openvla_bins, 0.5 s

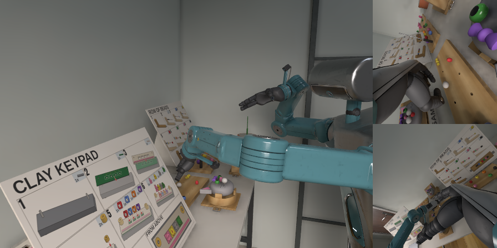R 256 -86 1012, -55 26 -80, -74 29 60, 96, tips 15 -12 123, 21 106 124, 4 106 125. L -34 192 974, -51 83 21, -10 18 -98, 10, tips 17 -29 106, 18 -65 108, 6 -43 74. Camera 408, 0 -98 -18

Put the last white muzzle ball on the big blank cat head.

128 128 128 128 128 128 255 128 128 128 128 128 128 128 128 128 127 133 129 128 128 128 26 128 128 128 128 128 128 128 128 128
